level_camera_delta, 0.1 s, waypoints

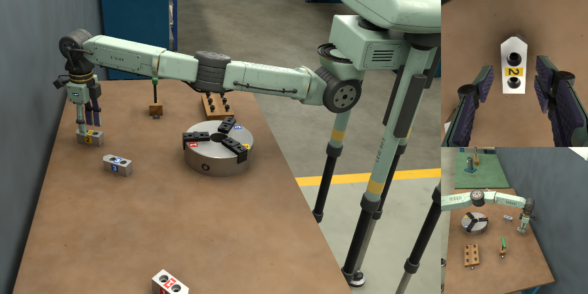R -357 664 1081, 0 100 0, 22 0 97, 51. Base. Camera 1544, 3 55 83, 100 -5 0

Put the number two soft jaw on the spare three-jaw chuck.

R500514500501501500495 B500500500
